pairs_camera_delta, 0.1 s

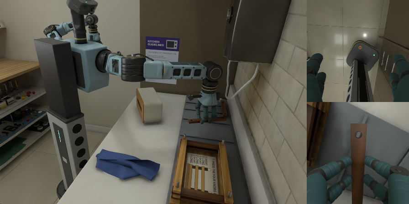R 226 75 895, -1 89 45, -20 -44 88, 16, tips 18 -16 130, 19 16 131, -19 15 131, -19 -17 130. L -422 -363 1474, -2 90 44, 98 10 -14, 112, tips 19 66 131, 19 -66 131, -19 -66 131, -19 66 131. Base. Camera 563, 2 -89 -45

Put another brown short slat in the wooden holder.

R: position x=-23 y=+19 z=-52 rotation rx=-0.3 ry=+9.8 rz=+5.0 grip=-15 thumb thumb_x=+0 thumb_y=+18 thumb_z=-8 index index_x=+0 index_y=-29 index_z=-15 middle middle_x=+0 middle_y=-28 middle_z=-15 ring ring_x=+0 ring_y=+26 ring_z=-13 | L: position x=+0 y=+0 z=+0 | base forward=+0 left=+0 turn_left=+0.0
